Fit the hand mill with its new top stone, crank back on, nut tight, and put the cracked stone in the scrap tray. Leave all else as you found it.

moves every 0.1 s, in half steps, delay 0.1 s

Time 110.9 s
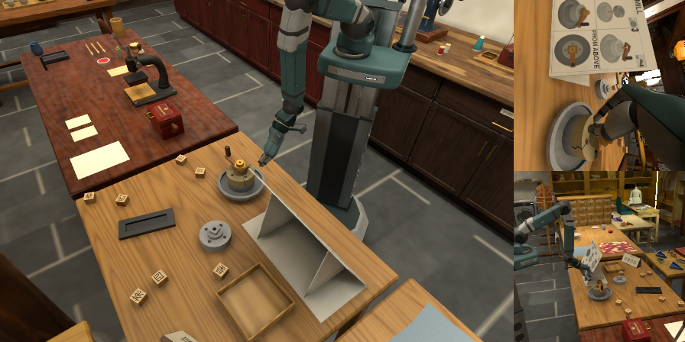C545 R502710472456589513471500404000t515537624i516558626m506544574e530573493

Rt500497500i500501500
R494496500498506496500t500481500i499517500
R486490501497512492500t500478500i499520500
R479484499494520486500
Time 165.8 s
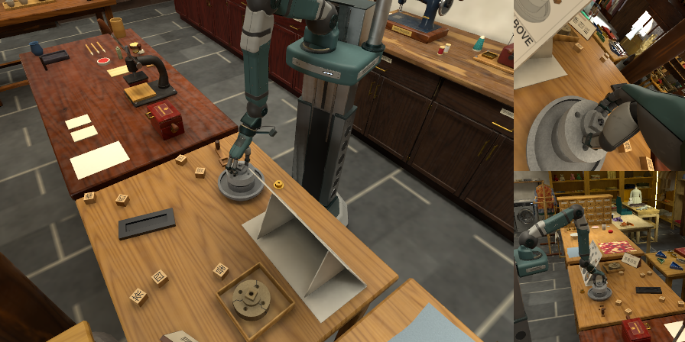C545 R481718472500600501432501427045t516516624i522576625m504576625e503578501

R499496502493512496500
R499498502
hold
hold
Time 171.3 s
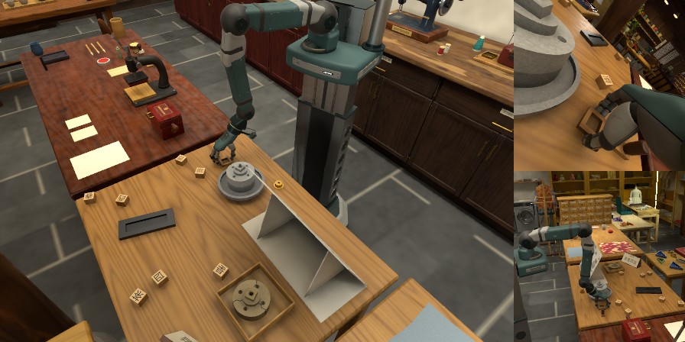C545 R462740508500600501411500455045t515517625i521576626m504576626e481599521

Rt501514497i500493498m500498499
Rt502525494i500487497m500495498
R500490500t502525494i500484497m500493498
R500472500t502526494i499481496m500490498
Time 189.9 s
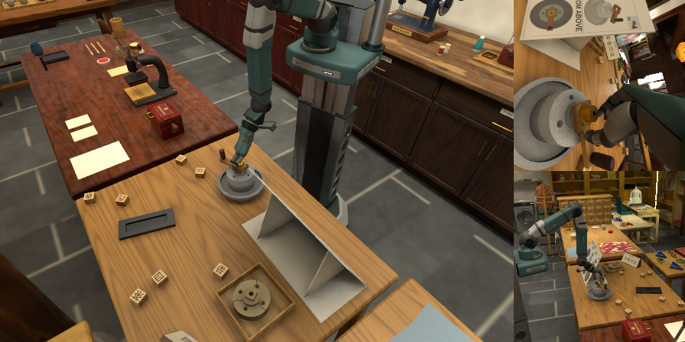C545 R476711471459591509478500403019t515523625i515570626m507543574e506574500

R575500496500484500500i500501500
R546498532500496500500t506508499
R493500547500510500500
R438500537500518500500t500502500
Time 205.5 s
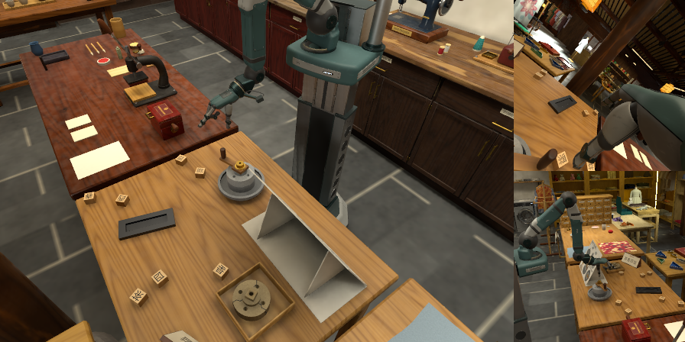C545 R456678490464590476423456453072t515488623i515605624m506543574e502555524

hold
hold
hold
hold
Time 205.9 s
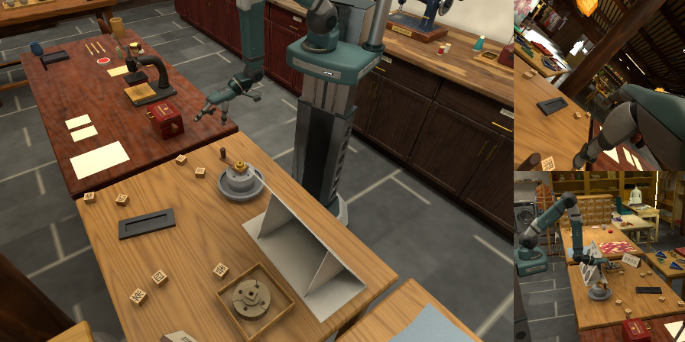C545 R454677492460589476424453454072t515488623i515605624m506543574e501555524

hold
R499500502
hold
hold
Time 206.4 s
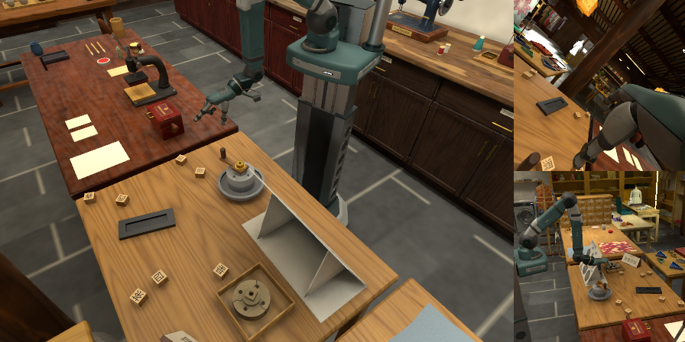C545 R454677492460589476424453455072t515488623i515605624m506543574e501555524

done
